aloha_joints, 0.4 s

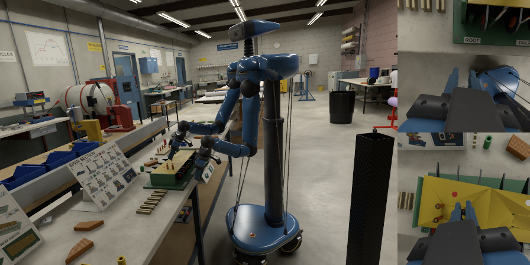R joints -42 34 76 -19 -89 39, 594 144 917, 48 -1 -88, -2 -100 0, 13. L joints 31 -2 120 17 -106 -50, 424 351 859, 31 -14 -94, -43 -90 0, 26. Torso joints 652. Base. Camera 400 1585 1434, 0 -97 -25, -100 3 -9
[0.546, -0.036, 2.097, 0.299, -1.849, -0.875, 0.28, -0.727, 0.597, 1.330, -0.333, -1.550, 0.688, 0.13, 0.652, 0.000, 0.000, 0.000]

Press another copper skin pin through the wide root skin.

[0.547, -0.036, 2.097, 0.299, -1.849, -0.875, 0.28, -0.729, 0.589, 1.313, -0.332, -1.525, 0.697, 0.00, 0.652, 0.000, 0.000, 0.000]
